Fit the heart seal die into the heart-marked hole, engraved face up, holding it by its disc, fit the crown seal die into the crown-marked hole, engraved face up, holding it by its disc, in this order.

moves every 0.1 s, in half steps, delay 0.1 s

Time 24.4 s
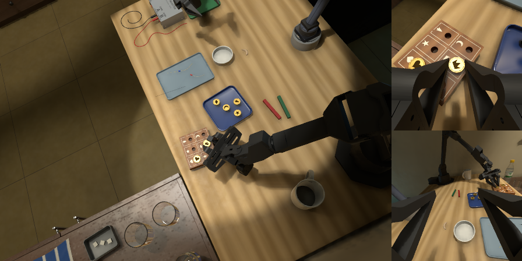C568 R483683420554513417416507446066 L471726320444571543560499580024

L495494494
hold
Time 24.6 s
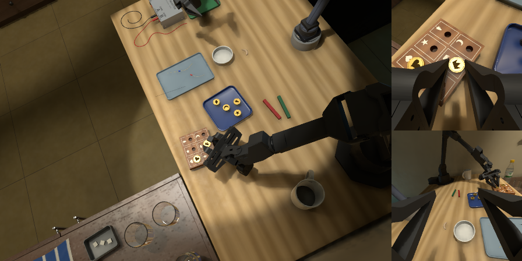C568 R483683420554513417416507446066 L471726320444571544560499580024

hold
L495490494500500503511
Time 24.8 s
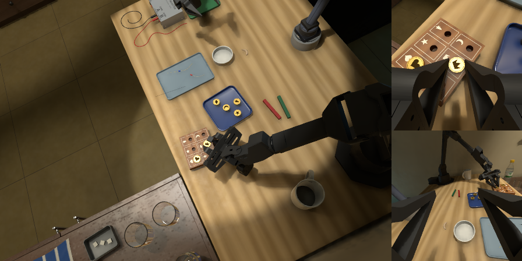C568 R483683420554513417416507446066 L471727320444571544560499580024

hold
hold
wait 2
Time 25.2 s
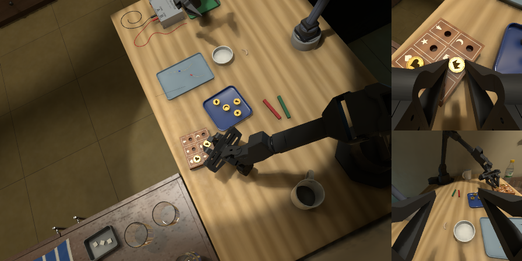C568 R483683420554513417416507446066 L471727320444571544560498580024

hold
L496490498
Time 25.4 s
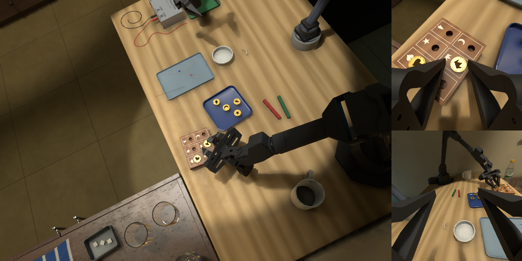C568 R483683420554513417416507446066 L471727320444571543560498580035

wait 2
L492462494498500507500
L488436490498500510500
L496412487
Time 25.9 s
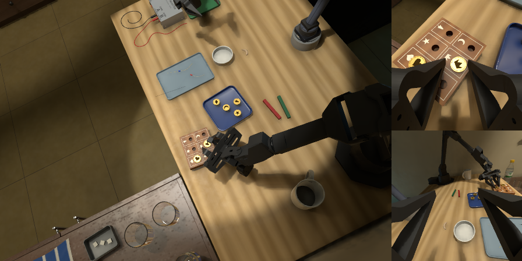C568 R483683420554513417416507446066 L471727320444571543560498580035

L506390483500498508500
L519382474
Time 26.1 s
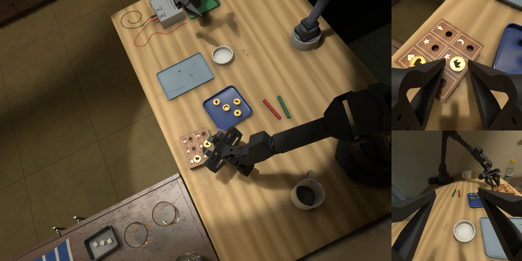C568 R483683420554513417416507446066 L472724320445571544560498580035

L531388468
L534408466
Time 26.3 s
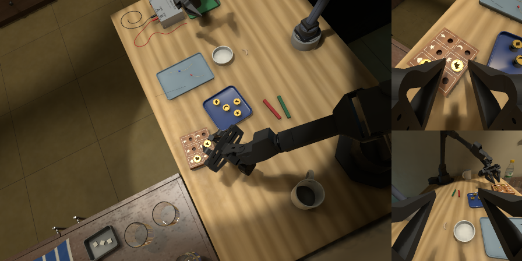C568 R483683420554513417416507446066 L473717319444570544560498580035

L532430470
L521448478
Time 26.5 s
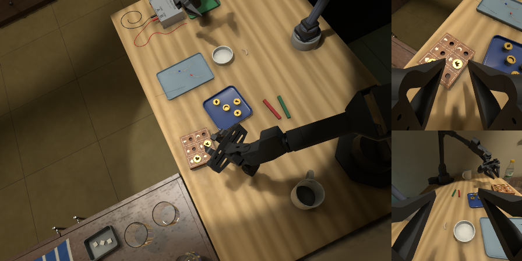C568 R483683420554513417416507446066 L476711316444570544560499580035

hold
hold
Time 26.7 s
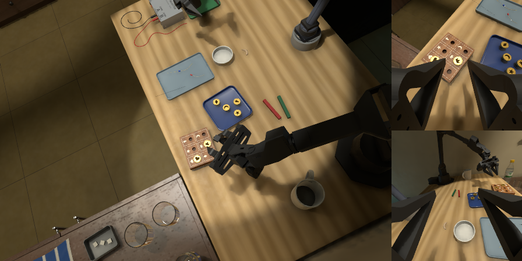C568 R483683420554513417416507446066 L478708315444570543560499580035

hold
hold
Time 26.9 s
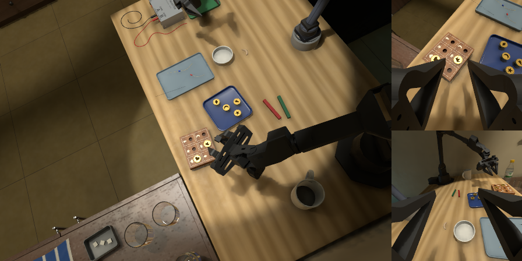C568 R483683420554513417416507446066 L479708314444570543560499580035

hold
hold
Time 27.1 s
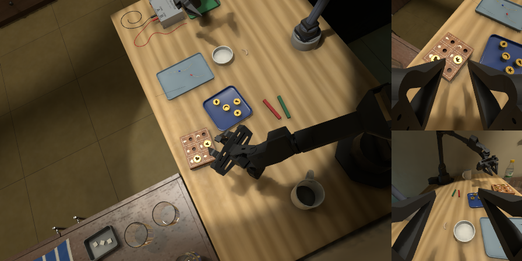C568 R483683420554513417416507446066 L479708314444570543560499580035

hold
hold
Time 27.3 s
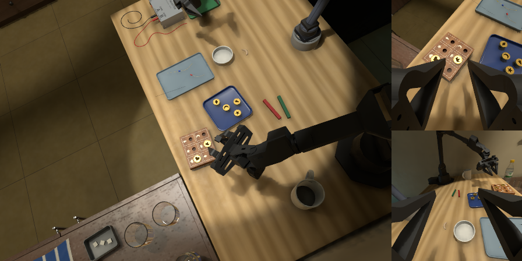C568 R483683420554513417416507446066 L479708314444570543560499580035

hold
hold
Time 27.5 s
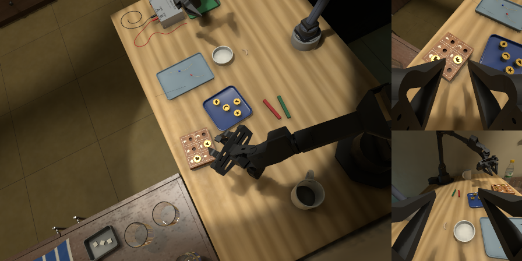C568 R483683420554513417416507446066 L479708314444570543560499580035

hold
hold
hold
hold
hold
hold
hold
hold
hold
hold
hold
hold
L499474496
done
